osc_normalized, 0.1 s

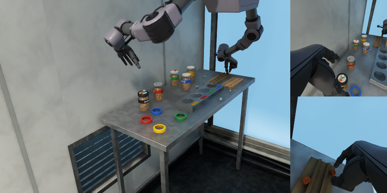R 249 -585 35, -1 0 -100, -20 -98 0, 11, tips 15 28 124, 22 65 126, 5 44 75, -11 40 66, -27 37 60. L 351 331 321, -32 -38 -87, -77 64 0, 96, tips 15 12 123, 26 -105 124, 5 -106 125, -16 -106 122, -40 -102 103. Base. Camera -560 1260 687, 63 -67 -39, -75 -66 -7

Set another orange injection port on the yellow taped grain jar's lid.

[-0.001, 0.001, -0.018, 0.000, 0.000, 0.000, 0.77, 0.000, 0.006, 0.000, 0.001, -0.007, 0.000, 0.000, 0.000, 0.000, 0.000, 0.000, 0.000, 0.000, 0.000, 0.000, 0.000, 0.000, 0.000, 0.000, 0.000, 0.000, -1.00, 0.000, 0.000, 0.000, 0.000, 0.000, 0.000, 0.000, 0.000, 0.000, 0.000, 0.000, 0.000, 0.000, 0.000, 0.000, 0.000, 0.000, 0.000]
